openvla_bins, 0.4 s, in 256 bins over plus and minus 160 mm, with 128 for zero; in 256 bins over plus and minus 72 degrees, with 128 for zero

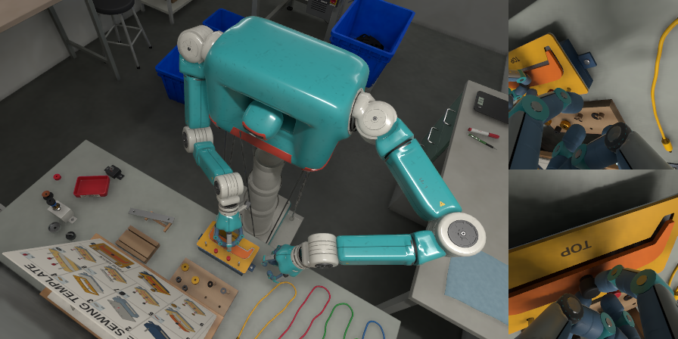R -81 236 981, -3 89 45, 10 45 -89, 0, tips 0 24 85, 11 0 120, 0 18 123, -11 0 120. L 49 276 890, -53 40 75, 83 41 37, 0, tips 0 -23 85, 20 0 123, 0 -18 123, -20 0 123. Base. Camera 1855, 8 -55 -83

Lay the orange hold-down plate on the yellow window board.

128 128 129 128 128 128 0 128 128 128 140 128 133 128 128 128 116 128 134 128 128 128 128 128 128 0 128 128 128 128 128 128 128 128 128 128 128 128 128 128 128
